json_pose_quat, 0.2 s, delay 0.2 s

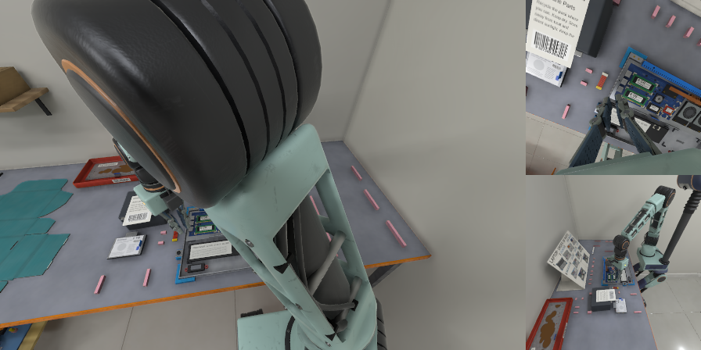R 347 314 877, 0 -1 -100, 66 -75 1, 11. Base. Camera 1 123 1384, 71 -10 -69, -14 -99 0
{"arm": {"position": [0.347, 0.314, 0.877], "rotation": [0.003, 0.935, 0.354, 0.000], "gripper": 0.011}, "base": [0.000, 0.000, 0.000]}

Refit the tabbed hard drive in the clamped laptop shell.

{"arm": {"position": [0.331, 0.368, 0.876], "rotation": [-0.001, 0.980, 0.201, 0.003]}}
